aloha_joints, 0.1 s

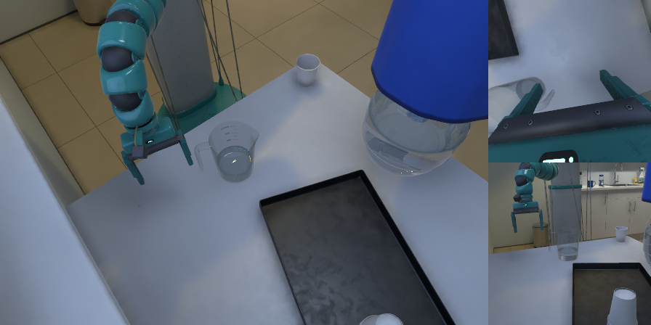R joints 62 8 -27 17 -38 -30 -27, 628 -438 878, 25 -1 -97, -28 -96 -6, 110. Torso joints 838. Camera 1122 -549 1584, -46 31 -83, 62 78 -5
[1.079, 0.145, -0.467, 0.303, -0.669, -0.531, -0.478, 1.00, 0.838]

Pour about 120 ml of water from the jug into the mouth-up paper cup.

[1.088, 0.131, -0.457, 0.317, -0.602, -0.523, -0.792, 1.00, 0.838]
